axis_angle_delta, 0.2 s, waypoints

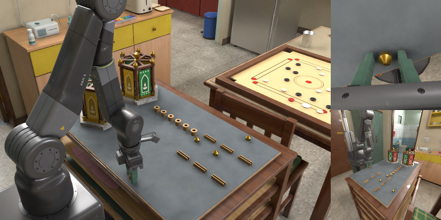R 329 -49 26, 0 0 -100, -32 -95 0, 36. Base. Camera -136 -717 830, 57 61 -55, 74 -68 0

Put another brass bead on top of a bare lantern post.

position: 0.0 0.0 0.0; gripper: 0.0
base: 0.0 0.0 0.0
